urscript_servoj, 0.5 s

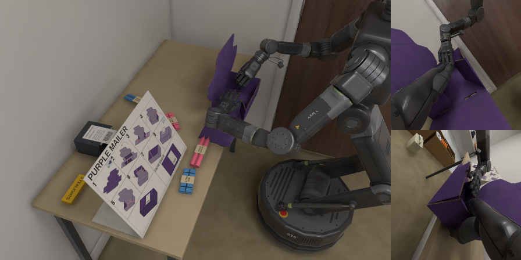R joints 28 23 -39 92 59 -57 -73, 487 -45 806, 47 10 -88, -9 99 6, 23, tips 16 32 123, 21 71 125, 4 68 125, -12 66 122, -28 67 109. L joints 30 34 -36 68 110 -68 -91, 457 157 785, 4 -46 -89, -8 88 -46, 28, tips 50 -105 74, 27 -143 97, 4 -153 102, -17 -145 97, -40 -123 85. Torso joints 330. Base. Camera 92 1179 1769, 33 -62 -71, -88 -48 1
servoj([0.4916, 0.3967, -0.6746, 1.6005, 1.0267, -0.9965, -1.2677]) # right
rq_move(195) # right
set_thumb([0.016, 0.032, 0.123]) # right
set_index([0.021, 0.071, 0.125]) # right
set_middle([0.004, 0.068, 0.125]) # right
set_ring([-0.012, 0.066, 0.122]) # right
set_little([-0.028, 0.067, 0.109]) # right
servoj([0.5262, 0.5989, -0.6266, 1.1902, 1.9241, -1.1926, -1.5845]) # left
rq_move(180) # left
set_thumb([0.050, -0.105, 0.074]) # left
set_index([0.027, -0.143, 0.097]) # left
set_middle([0.004, -0.153, 0.102]) # left
set_ring([-0.017, -0.145, 0.097]) # left
set_little([-0.040, -0.123, 0.085]) # left
set_torso([0.330])
set_base([0.000, 0.000, 0.0000])

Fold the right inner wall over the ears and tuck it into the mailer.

servoj([0.4918, 0.3999, -0.6780, 1.5921, 1.0249, -0.9977, -1.2730]) # right
rq_move(236) # right
set_thumb([0.018, 0.052, 0.116]) # right
set_index([0.021, 0.059, 0.123]) # right
set_middle([0.004, 0.058, 0.123]) # right
set_ring([-0.012, 0.063, 0.121]) # right
set_little([-0.028, 0.065, 0.109]) # right
servoj([0.5378, 0.5819, -0.6348, 1.1428, 1.9274, -1.2228, -1.6052]) # left
rq_move(179) # left
set_thumb([0.049, -0.105, 0.076]) # left
set_middle([0.004, -0.154, 0.102]) # left
set_little([-0.039, -0.123, 0.085]) # left
set_base([0.000, 0.000, -0.0001])
